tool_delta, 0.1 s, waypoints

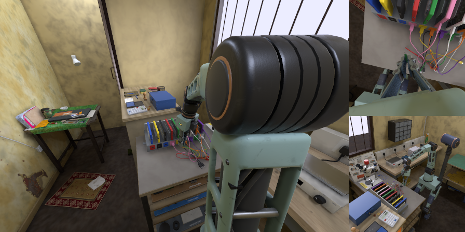R 41 425 482, -12 99 11, 69 0 73, 6. Base. Camera 1391, 0 48 88, 100 0 0

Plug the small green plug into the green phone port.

R531540511492504533494 B500500500
